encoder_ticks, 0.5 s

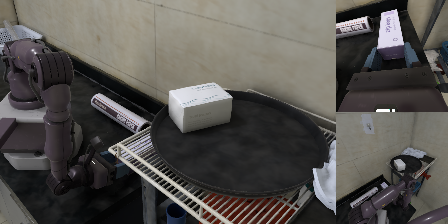R joints 54 73 -7 116 80 82 -9, 259 -120 837, 69 69 -22, 71 -71 0, 57. Camera 409 -832 1447, -1 85 -52, 100 1 0
2660,2873,1970,3365,2961,2983,1944,57

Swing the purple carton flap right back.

2587,2765,1929,3451,3015,2848,1965,54
